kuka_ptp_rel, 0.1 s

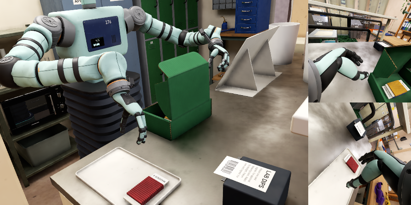R joints 53 58 -51 98 66 -91 75, 551 -297 122, -2 -24 -97, 100 -5 -1, 70, tips 13 -2 105, 18 80 106, 3 80 105. L joints 29 56 -22 101 96 -53 58, 519 201 181, -1 -79 -62, -100 -1 2, 30, tips 13 -18 105, 18 -61 105, 4 -60 105. Torso joints 371. Base. Camera 1008 -653 456, -65 65 -39, 73 68 -9

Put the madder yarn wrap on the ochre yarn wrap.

R: PTP_REL {A1 1.26, A2 -1.73, A3 0.21, A4 -6.66, A5 -0.56, A6 3.82, A7 -5.38}
R: GRIP(69.7)
L: GRIP(30.5)
